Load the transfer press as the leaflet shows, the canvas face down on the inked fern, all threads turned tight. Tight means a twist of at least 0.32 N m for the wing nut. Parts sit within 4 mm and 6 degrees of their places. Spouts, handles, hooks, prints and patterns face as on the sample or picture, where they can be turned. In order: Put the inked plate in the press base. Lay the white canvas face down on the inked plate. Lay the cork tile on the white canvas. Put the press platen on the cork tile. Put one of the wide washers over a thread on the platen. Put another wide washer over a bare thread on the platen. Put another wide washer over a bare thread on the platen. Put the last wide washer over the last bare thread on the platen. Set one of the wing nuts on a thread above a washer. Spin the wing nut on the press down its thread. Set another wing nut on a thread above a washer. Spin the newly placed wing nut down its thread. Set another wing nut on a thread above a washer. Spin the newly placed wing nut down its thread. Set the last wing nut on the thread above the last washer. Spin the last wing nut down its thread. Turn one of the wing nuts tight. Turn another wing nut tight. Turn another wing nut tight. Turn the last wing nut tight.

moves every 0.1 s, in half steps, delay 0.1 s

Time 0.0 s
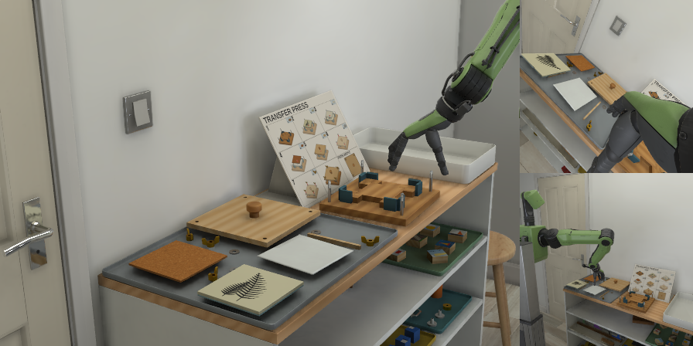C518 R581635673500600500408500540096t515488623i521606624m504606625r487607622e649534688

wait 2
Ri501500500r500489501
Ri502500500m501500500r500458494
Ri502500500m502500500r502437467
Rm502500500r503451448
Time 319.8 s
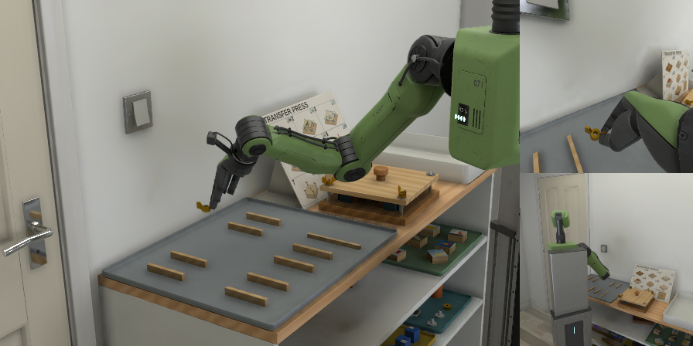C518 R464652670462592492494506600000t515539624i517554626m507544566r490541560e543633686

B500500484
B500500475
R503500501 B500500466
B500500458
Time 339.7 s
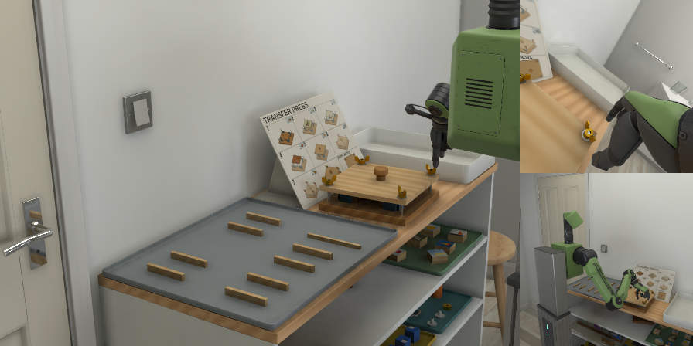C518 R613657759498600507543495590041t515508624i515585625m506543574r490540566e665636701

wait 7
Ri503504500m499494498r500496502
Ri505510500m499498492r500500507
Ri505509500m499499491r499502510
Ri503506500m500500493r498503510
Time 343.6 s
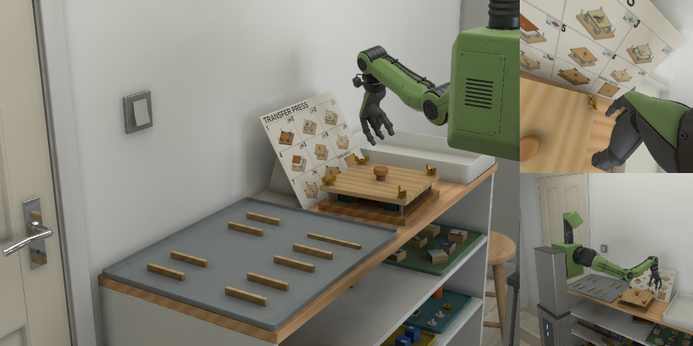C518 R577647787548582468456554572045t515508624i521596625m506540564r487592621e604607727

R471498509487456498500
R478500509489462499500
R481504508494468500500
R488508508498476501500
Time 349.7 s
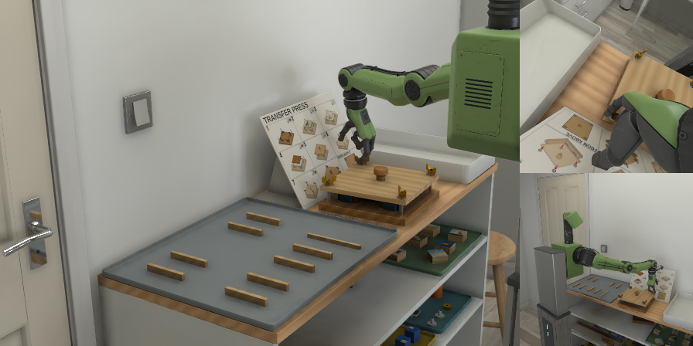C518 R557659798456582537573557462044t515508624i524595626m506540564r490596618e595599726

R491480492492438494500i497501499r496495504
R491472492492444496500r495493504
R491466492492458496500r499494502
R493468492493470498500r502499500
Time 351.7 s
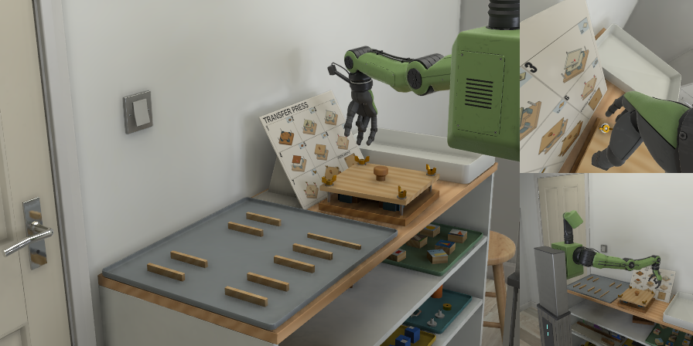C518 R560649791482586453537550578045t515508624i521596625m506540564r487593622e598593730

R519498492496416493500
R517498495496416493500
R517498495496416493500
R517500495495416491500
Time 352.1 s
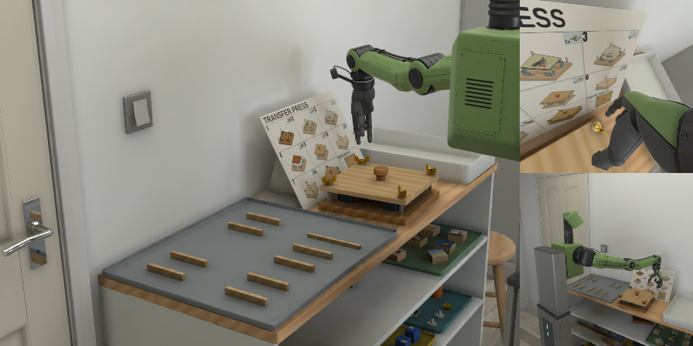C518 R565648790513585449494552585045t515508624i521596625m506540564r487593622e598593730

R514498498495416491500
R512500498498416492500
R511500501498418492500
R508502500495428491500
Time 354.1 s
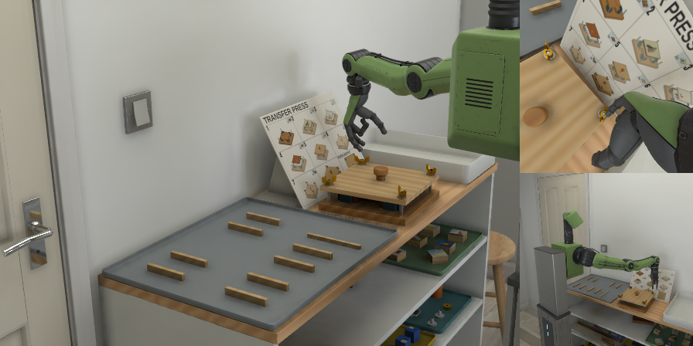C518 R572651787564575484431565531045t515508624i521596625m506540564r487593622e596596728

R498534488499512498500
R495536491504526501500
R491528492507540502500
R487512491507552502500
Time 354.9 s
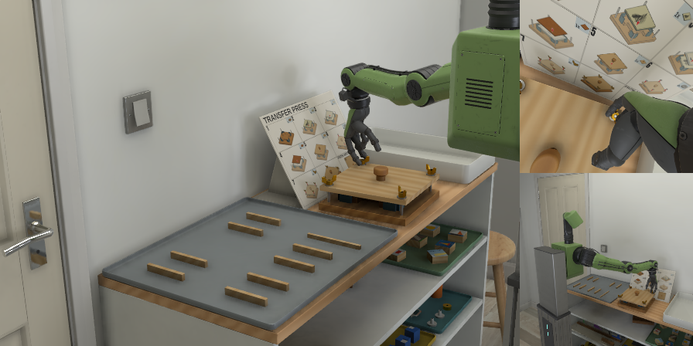C518 R566659781540578452465562570044t515508624i522594625m506540564r487593622e596599727

R475502506510594505500i498505500r501498499
R478502509509588503500i497505500r503496499
R488502508507558502500i495508499r504494499
R495502504i495509498r504494500
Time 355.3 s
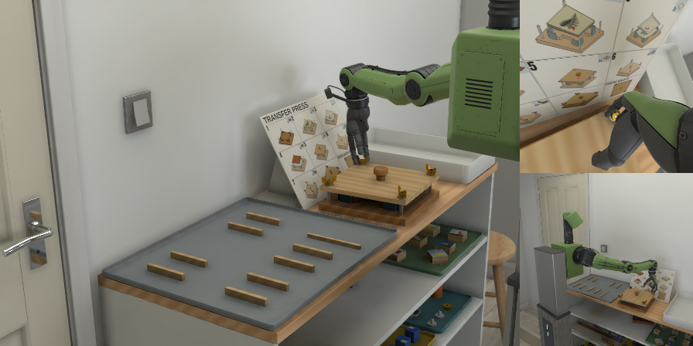C518 R560660781502582443515556581044t515508624i521594626m506540564r488593621e595599727

Ri496510497r503494501
Ri498507497r502494502
R500502500500502500500i500507497r501493502
R498500501502508499500i502507497r500494502
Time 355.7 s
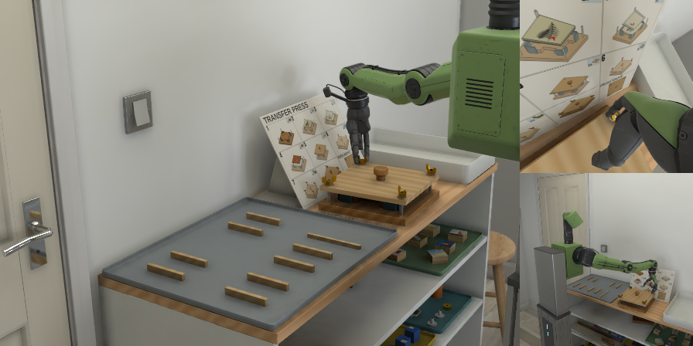C518 R560660782501582443517556581045t515508624i519595625m506540564r489592622e595599727

R496500501503514501500i504507497r499496501
R497502503503518501500i504507498r499497499
R497502503503520501500i502506499r499498498
R496502501503520501500i499498502r500501497
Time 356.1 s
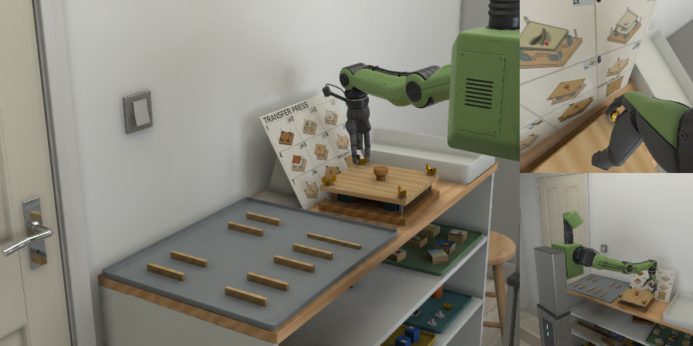C518 R559660782495584445525554580047t515508624i524600623m506540564r487591622e596600726

R494500502501520502500i496493503
R497500503500520500500i493493503r502501499
R496502501500518500500i492490502r503501501
Ri493495500r503499502
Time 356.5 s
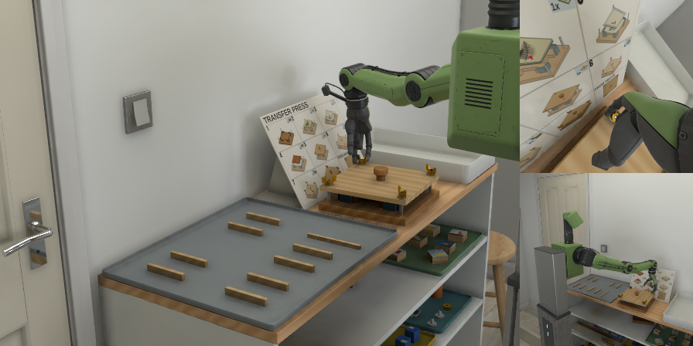C518 R557660783487584448535553577043t515508624i520593627m506540564r487594620e596600727

R498500501500504500500i497504498r503496503
Ri502508498r502494503
Ri507508498r501492503
Ri508508498r500490502
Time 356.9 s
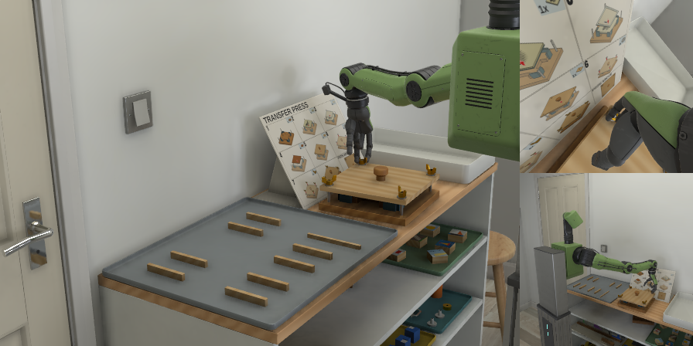C518 R558660783485584448538553576041t515508624i517588627m506540564r489595622e596600726

Ri509509498r499488500
Ri508514497r498491499
Ri503518496r497494499
Ri494517496r498495498
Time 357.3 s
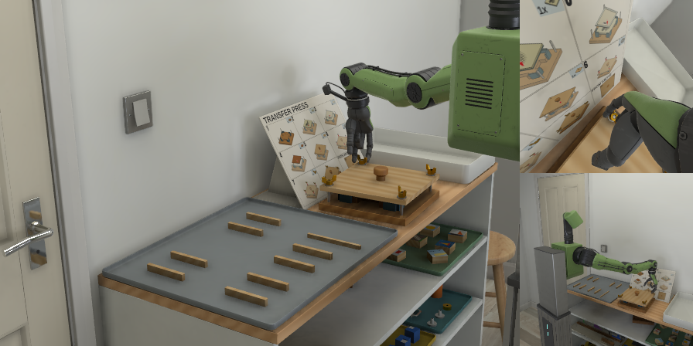C518 R558660783485585449537553576045t515508624i529596625m506540564r487592622e596600726

R497500497500500500500i491507499
R500498494497486499500i490494502r501498499
R506496492493470498500i490489503r504499500
R512492490491454497500r506500501
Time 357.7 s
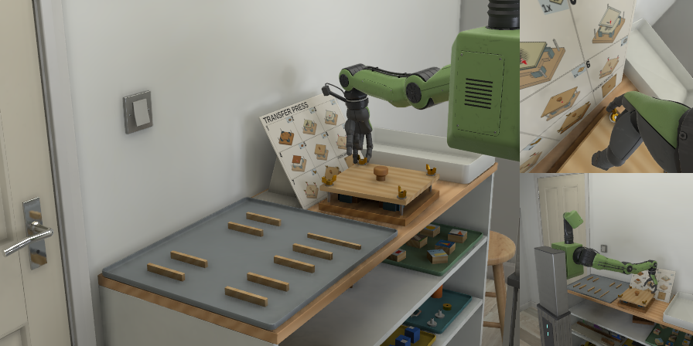C518 R558660783489584447532553578051t515508624i523607623m506540564r485592621e595599727

R517486486491442497500r507501502
R517474486491440497500r507502501
R518464490491446497500r506505501
R513458494493456498500r501504499
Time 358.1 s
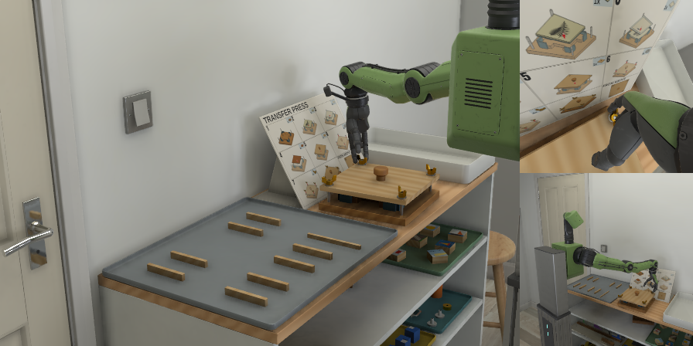C518 R561657781513580442501558581047t515508624i517600625m506540564r492593622e595596728

R512464498493468498500i497496501r496500499
R506478500496484499500r495498499
R503490501r496498500
Rr498499500
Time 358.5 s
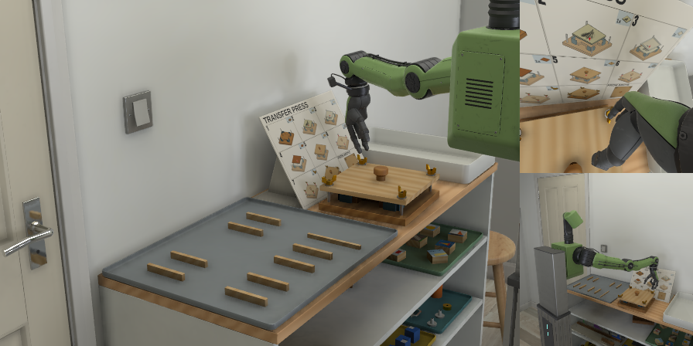C518 R564651781525578443486561578044t515508624i513594626m506540564r489593622e595595728

hold
hold
R509494508
R519486519503502501500
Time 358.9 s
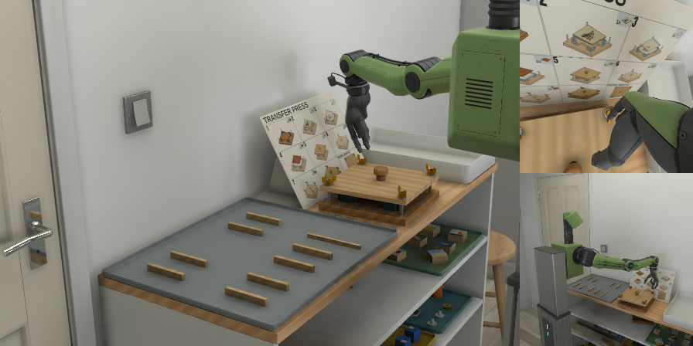C518 R564650781525578443486562578044t515508624i513594626m506540564r488593622e596594729

R522488525504502501500
R519498521506502500500
R513502515504502501500
hold
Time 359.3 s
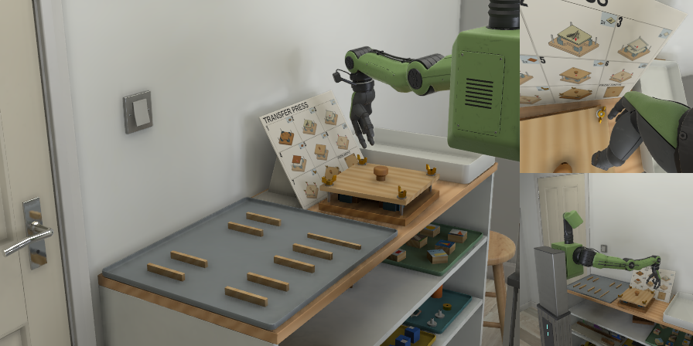C518 R568649786524580445487559580044t515508624i513594626m506540564r488593622e598593730

hold
hold
hold
Ri503497500
Ri506500500
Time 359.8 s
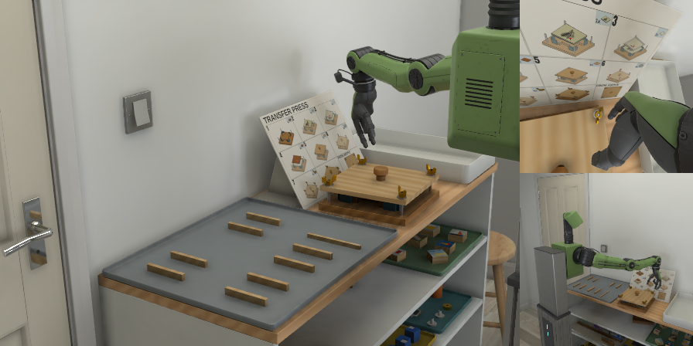C518 R568649786524580445487559580043t515508624i514593626m506540564r488593622e598593730

Ri507502499
Ri505504499
hold
hold
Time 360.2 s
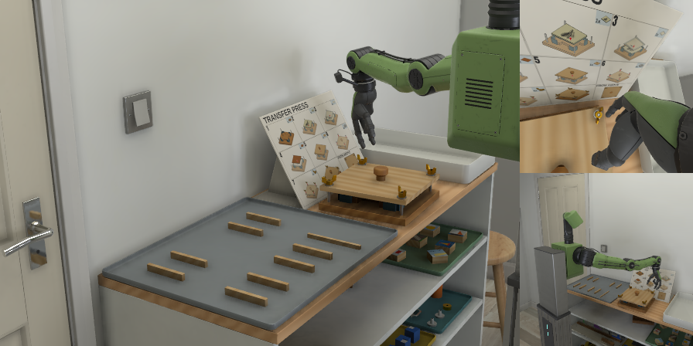C518 R568649786524580445487559580045t515508624i521596625m506540564r488593622e598593730

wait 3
R488508483497488499500
R478520469493476498500
R478530471495478497500
R486534483
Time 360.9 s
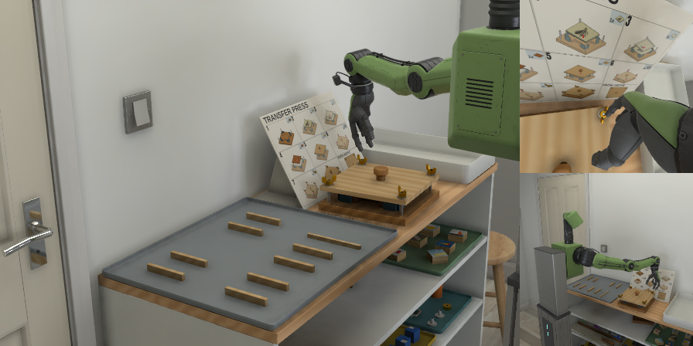C518 R565652782531578446478561576045t515508624i521596625m506540564r488593622e596596728

R491536492503510501500
R493536498505528503500
R490524501507542502500
R485512505507552502500
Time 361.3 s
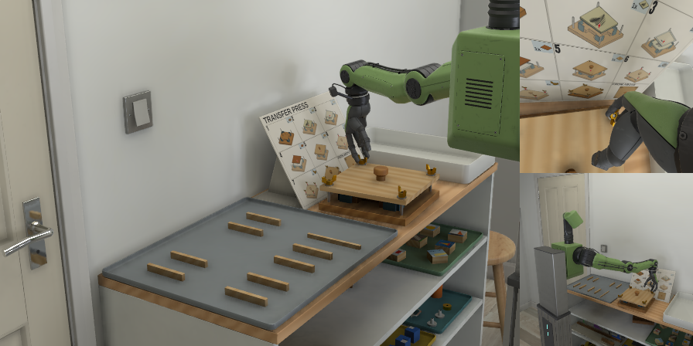C518 R564659780524580444487559580045t515508624i521596625m506540564r488593622e596599727

R483504505508560504500
R483502507507562502500
R489502505507548502500i500502500
R493500504504532501500i501504500
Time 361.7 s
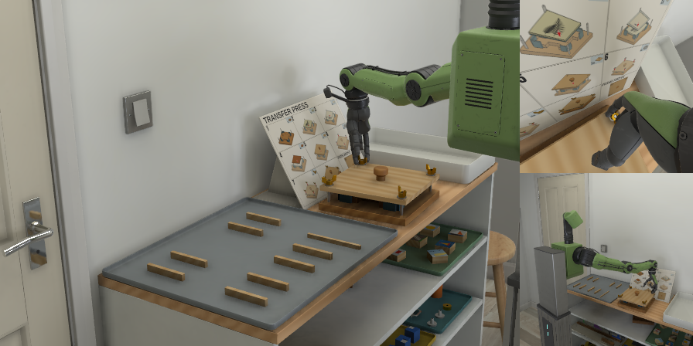C518 R559660782498583444521555581045t515508624i521595625m506540564r488593622e596600727

R495500504503524501500
R495500504503522501500i500504499r500499500
R495502506503522501500i498504499r500497500
R495502506503522501500i497504498r500496500
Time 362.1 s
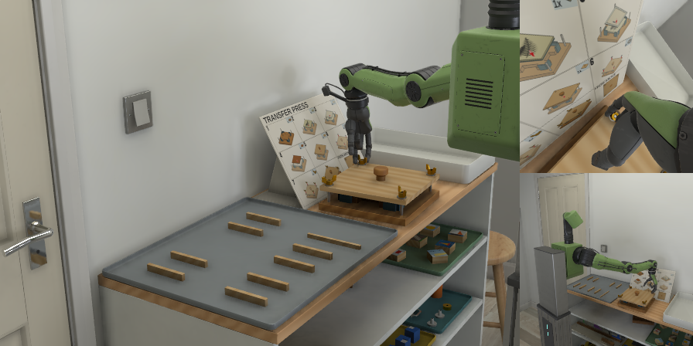C518 R558660783488584447535553577045t515508624i522596626m506540564r487594621e596600726

R497500505503522501500r501495501
R497500505503520501500i498504498
R499500503500514500500i499504498r502496501
Ri499506498
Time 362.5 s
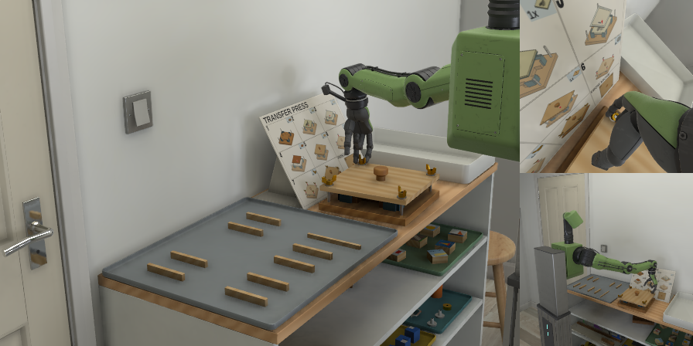C518 R556660784479585451545552572044t515508624i521594625m506540564r487593622e595600726

R503500501500502500500i499508499r503495500
Ri498507500r503494500
Ri497505500
Ri496506499r502493500
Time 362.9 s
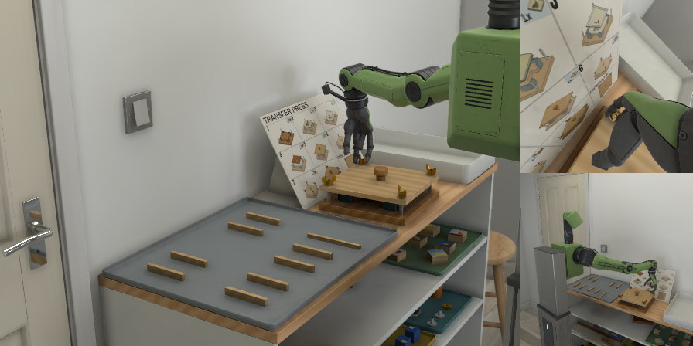C518 R556660784479585451546552572045t515508624i522596626m506540564r488593622e596600726

R499500503500510500500
R497500503503516501500i496505498r500496499
R497500503503520501500i497505497r500497499
R497500503503520501500i498507497r499499500
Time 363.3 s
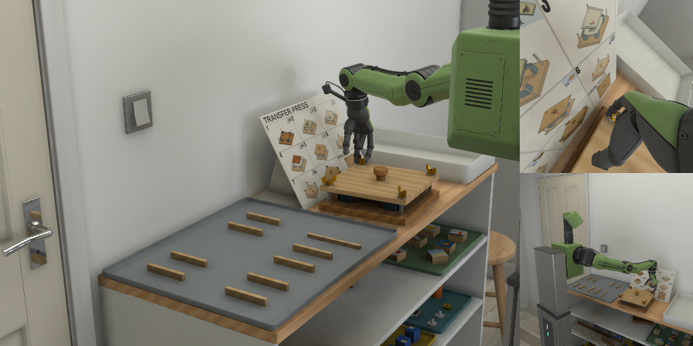C518 R556660785474585455552552568045t515508624i519597625m506540564r488591621e596600726

R499500504503520501500i500505497r499501500
R499500504503520501500i502505498r500501501
R502500506501520502500i503505499r501500502
R502500506501518502500i502503501r502498502
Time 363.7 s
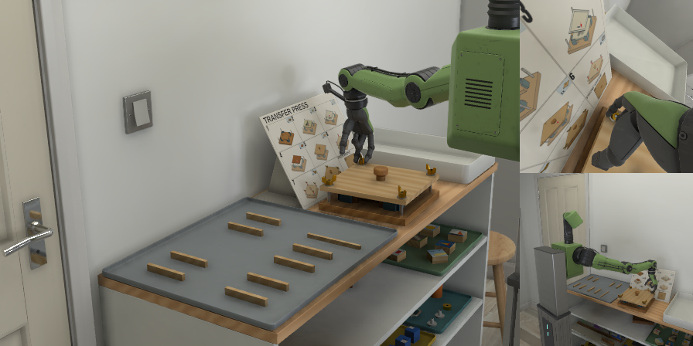C518 R555660785469586459559551562045t515508624i521595624m506540564r486594621e595600726

R502500506500512500500i501499502r503496502
R501502504500506500500i498499501r503494500
Ri495502500r503493499
Ri492505499r502496498
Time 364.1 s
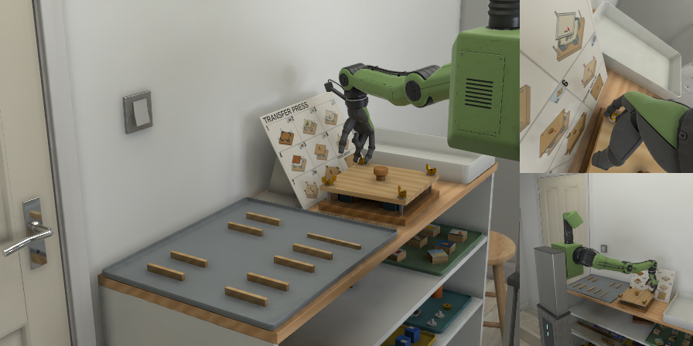C518 R555660786466586462563551558043t515508624i524592626m506540564r488592623e596600726

R497502499500502500500i491508498
R498502501501510502500i491509496r501497498
R499500504503520501500i492507496r502496499
R500500506503526501500r503494501
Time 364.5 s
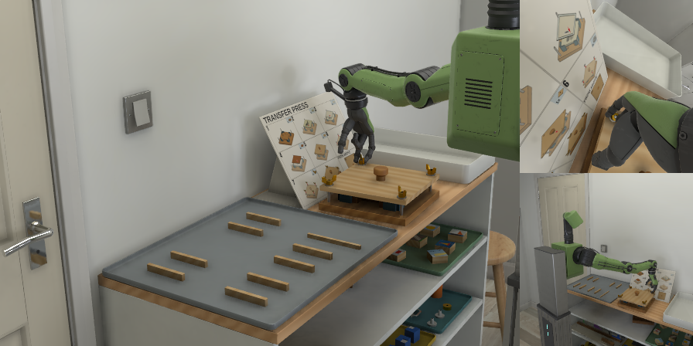C518 R554660787464586464565551557044t515508624i520594626m506540564r486594620e595600726

R502500506501528502500i494509496r504491503
R502500508501528502500i495513496r506491503
R502502508503526501500i496517496r507490503
R504504505503520501500i497518496r508487502
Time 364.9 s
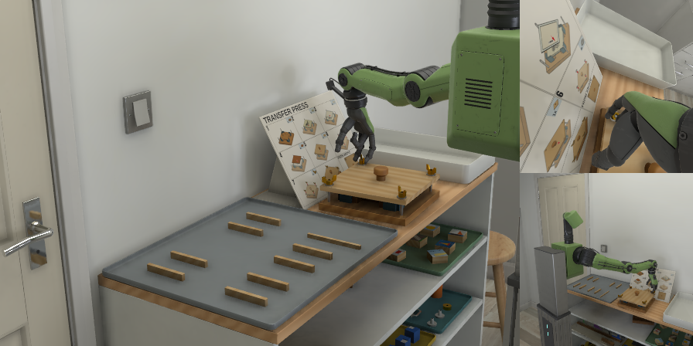C518 R554660788457586473574551545042t515508624i520590626m506540564r487599621e595600726

Ri497518496
hold
Ri493518495
Ri491518495
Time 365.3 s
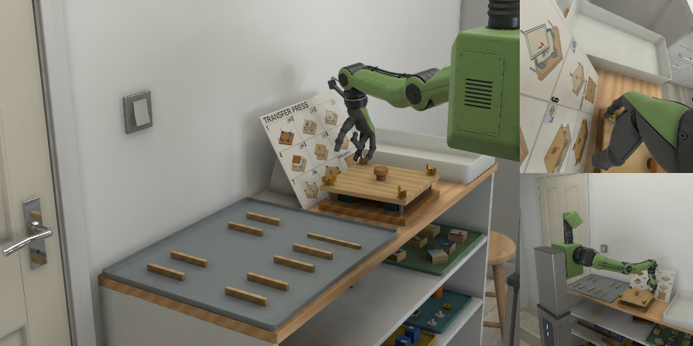C518 R554660788457586475575550543042t515508624i522590626m506540564r489599621e596602726

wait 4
Ri491518495
R499506504
hold
Ri491518495
hold
hold
hold
Ri491516495
hold
Ri491515495
hold
R499506504498504501500
R499506498496486499500i491517495
R499506490493460498500i491518495
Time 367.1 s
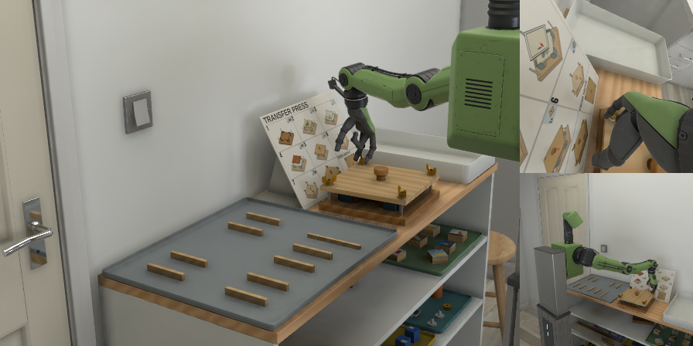C518 R554660788457586474574550544042t515508624i522590626m506540564r489598622e596601726

R502506487493442498500i491518495
R504506486491438497500i491518494
R507502487491438497500i494515495
R507496489489436497500i498512496r505489501
